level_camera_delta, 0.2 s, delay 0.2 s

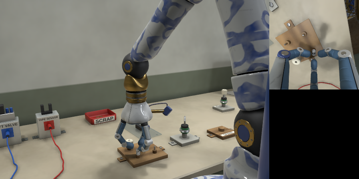R 1 335 660, 0 100 1, -49 1 -87, 22, tips 0 -19 133, 17 10 133, -17 9 133. Base. Camera 379, -1 23 97, 100 3 0

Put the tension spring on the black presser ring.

R500515500500500500501t500500500i500500500m500500500 B500500500
